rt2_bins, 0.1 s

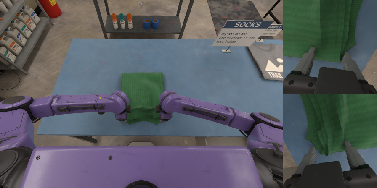R 328 -114 873, 8 1 -100, 100 2 8, 70. L 328 97 871, 9 0 -100, -100 -2 -9, 69. Base. Head 0 63. Camera 114 0 1534, 45 0 -89, 0 -100 0

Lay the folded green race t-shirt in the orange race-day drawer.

0 124 128 128 128 128 128 69 124 128 128 128 127 128 66 128 128 128 128 128
